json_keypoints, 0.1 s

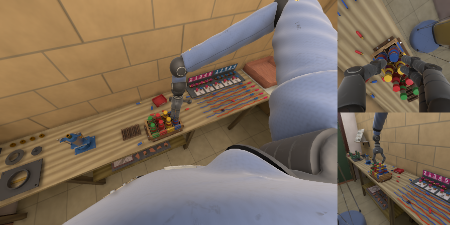R 548 -190 1033, 0 0 -100, -87 48 0, 37, tips 0 -30 177, 15 29 178, -15 29 178. Base. Head -15 57. Camera 125 -25 1737, 52 -14 -84, -26 -97 0
{"arm": {"points": [547.8, -189.6, 1152.9, 572.7, -203.4, 1032.9, 523.1, -175.9, 1032.9], "thumb": [0.0, -30.5, 176.6], "index": [15.2, 28.7, 177.6], "middle": [-15.2, 28.7, 177.9]}, "base": [0.0, 0.0, 0.000], "head": [-0.260, 0.994]}

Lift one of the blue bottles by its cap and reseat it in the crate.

{"arm": {"points": [548.3, -189.6, 1146.6, 573.5, -203.5, 1026.6, 523.2, -175.6, 1026.6], "thumb": [0.0, -30.4, 176.4], "index": [15.2, 29.2, 177.7], "middle": [-15.2, 29.0, 177.6]}, "base": [0.0, 0.1, 0.000]}
